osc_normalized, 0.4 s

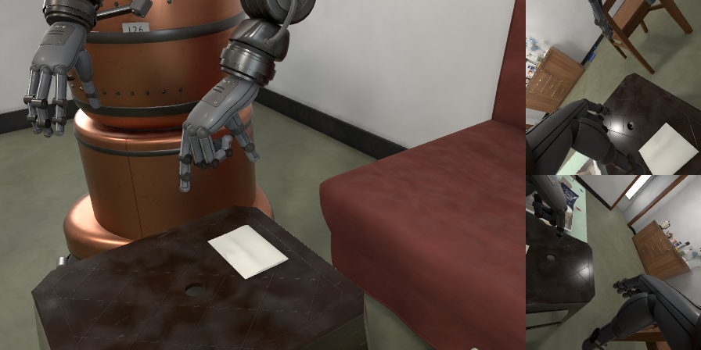R 425 66 632, 0 0 -100, 100 0 0, 81, tips 13 -10 103, 18 89 104, 3 90 105, -11 90 102. L 456 269 581, -5 8 -100, -73 68 10, 61, tips 12 11 103, 12 -89 104, 5 -36 62, -8 -34 55. Camera 962 437 847, -87 -20 -46, -20 98 -3

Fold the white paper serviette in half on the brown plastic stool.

done
